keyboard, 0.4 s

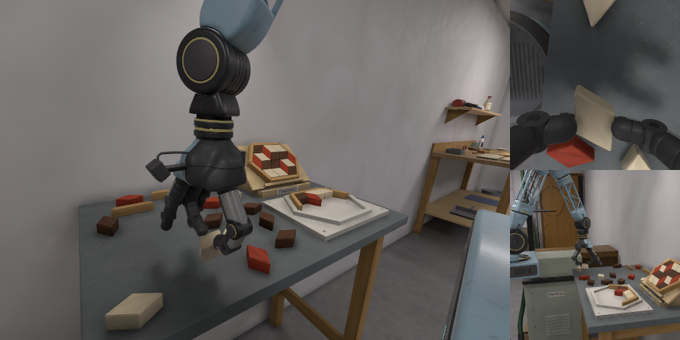R -63 219 362, -1 100 1, -71 -1 70, 30, tips 0 -29 158, 30 102 173, 0 25 160, -30 103 173. Base. Camera 295, 2 24 97, 100 -7 0

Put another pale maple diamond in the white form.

> d48 r2 w61 q21 x15 index 0 -3 1 ring 0 -5 2
